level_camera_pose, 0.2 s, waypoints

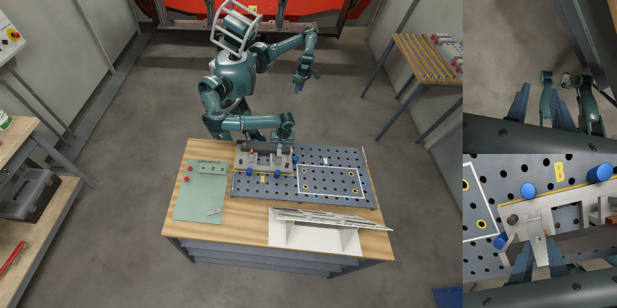R 221 919 670, 0 100 0, -99 0 11, 21. L 384 887 1087, 0 100 0, -76 0 -64, 30. Base. Camera 1915, -2 82 57, 100 3 0
R555730417500600500401500511021 L596722522500600500424500436030 B500500500

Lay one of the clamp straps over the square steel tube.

R555730417500600500401500511001
